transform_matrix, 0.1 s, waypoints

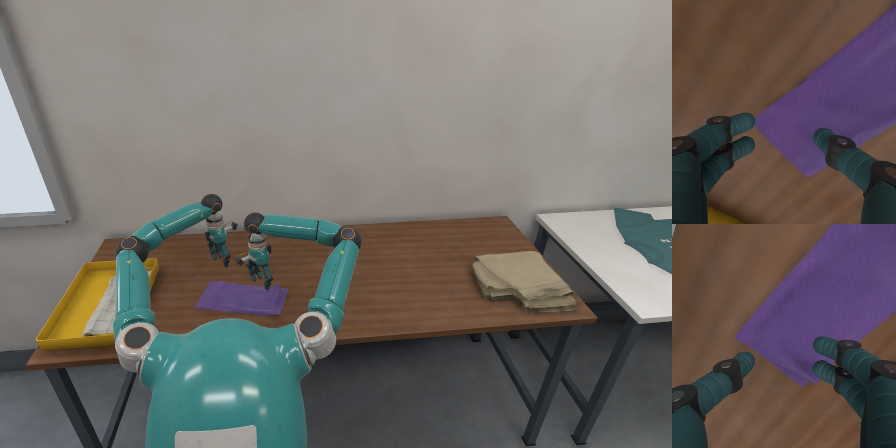R 457 -63 920, 0 0 -100, 83 56 0, 50, tips 0 -34 146, 12 33 147, -12 33 147. L 599 94 921, 0 0 -100, -83 -56 0, 50, tips 0 34 145, 12 -33 146, -12 -33 147. Base. Camera -756 -212 1877, 85 -8 -52, -9 -100 0
right matrix: -0.558 0.830 0.005 0.457 0.830 0.558 0.001 -0.063 -0.002 0.005 -1.000 0.920; gripper: 0.050; thumb: 0.000 -0.034 0.146; index: 0.012 0.033 0.147; middle: -0.012 0.033 0.147
left matrix: 0.560 -0.828 0.004 0.599 -0.828 -0.560 -0.003 0.094 0.005 -0.001 -1.000 0.921; gripper: 0.050; thumb: 0.000 0.034 0.145; index: 0.012 -0.033 0.146; middle: -0.012 -0.033 0.147
base: 0.000 0.000 0.000

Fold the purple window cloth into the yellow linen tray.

right matrix: -0.694 0.720 0.023 0.455 0.720 0.694 -0.006 -0.044 -0.020 0.012 -1.000 0.918
left matrix: 0.699 -0.716 -0.008 0.597 -0.715 -0.699 0.011 0.076 -0.014 -0.002 -1.000 0.919
